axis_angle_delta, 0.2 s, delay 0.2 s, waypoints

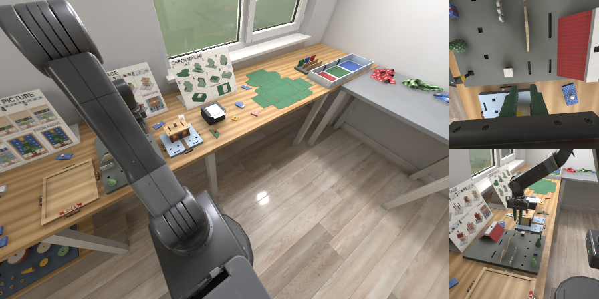R 586 -5 123, -1 0 -100, 100 0 -1, 20. Base. Camera -106 -40 706, 51 -33 -80, -54 -84 0

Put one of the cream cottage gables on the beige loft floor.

position: 1.2 8.9 -3.1; rotation: 0.83 -0.56 -0.05 0.5
base: 0.0 0.0 0.0
